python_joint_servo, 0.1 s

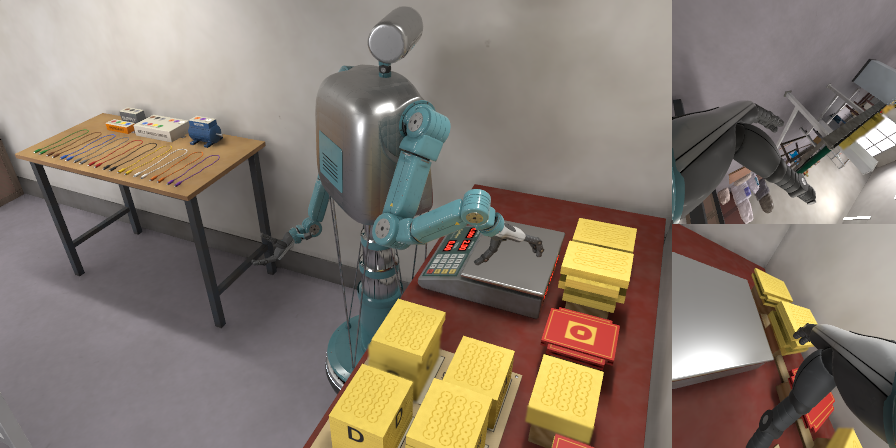R joints -30 10 87 129 68 -97 -33, 107 -539 1013, 1 -1 -100, 97 -23 1, 96, tips 15 -36 106, 21 130 107, 4 131 108. L joints -10 12 -122 26 112 -49 13, -379 236 739, -92 2 39, 39 1 92, 96, tips 15 12 123, 21 -106 124, 4 -106 125. Torso joints 401. Base. Camera -744 -1469 1933, 31 78 -54, 91 -41 -7
right.servo_j([-0.515, 0.179, 1.511, 2.243, 1.188, -1.686, -0.579])
right.gripper.move(0.096)
right.move_thumb(0.015, -0.036, 0.106)
right.move_index(0.021, 0.130, 0.107)
right.move_middle(0.004, 0.131, 0.108)
left.servo_j([-0.175, 0.203, -2.138, 0.462, 1.962, -0.859, 0.233])
left.gripper.move(0.096)
left.move_thumb(0.015, 0.012, 0.123)
left.move_index(0.021, -0.106, 0.124)
left.move_middle(0.004, -0.106, 0.125)
torso.move(0.401)
base.move(0.000, 0.000, 0.000)

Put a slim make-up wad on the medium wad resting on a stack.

right.servo_j([-0.497, 0.289, 1.349, 2.232, 1.170, -1.637, -0.520])
right.move_middle(0.004, 0.130, 0.108)
left.servo_j([-0.176, 0.202, -2.138, 0.460, 1.962, -0.860, 0.231])
